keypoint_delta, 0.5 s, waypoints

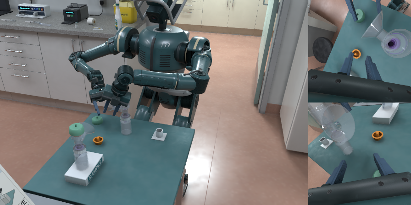R -230 720 1183, 37 53 -77, -92 6 -40, 70. L -191 644 1051, -38 91 18, 92 38 2, 32. Base. Camera 796, 0 50 87, 100 0 0

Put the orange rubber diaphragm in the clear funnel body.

R482486508453547498441540538 L493579460431453563465474483
